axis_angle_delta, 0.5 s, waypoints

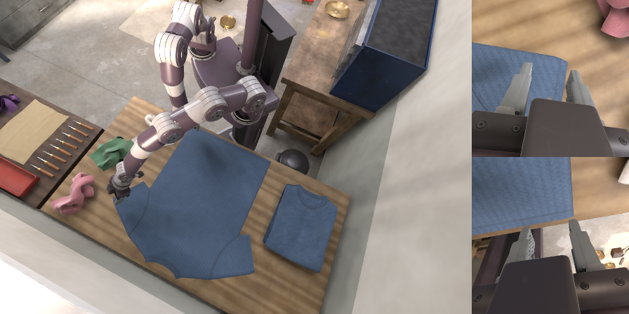R 244 1 879, -18 -12 -98, 53 -85 1, 47. L 714 158 885, 56 0 -83, 0 -100 0, 47. Base. Camera 407 563 1884, -25 -27 -93, -85 53 7

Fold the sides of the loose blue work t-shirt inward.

right position: 0.1 -0.2 -6.1
left position: 0.2 0.1 -6.0
base: 0.0 0.0 0.0
